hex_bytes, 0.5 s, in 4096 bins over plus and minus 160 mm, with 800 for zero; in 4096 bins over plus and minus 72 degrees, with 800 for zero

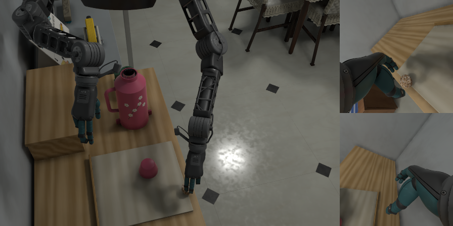R -230 833 667, 0 100 -1, -16 -1 -99, 83, tips 15 -2 124, 24 96 125, 6 95 125, -10 41 66. L 79 1174 685, 0 100 0, 14 0 99, 63, tips 15 -8 124, 23 -86 126, 6 -86 125, -10 -40 66. Base. Camera 1263, 0 75 66, 100 0 0

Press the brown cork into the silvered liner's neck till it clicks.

80080080080080080022D80080080080080080080080080080080080085D7AC9F2800800800560800800800800800800800800800800800800800800800
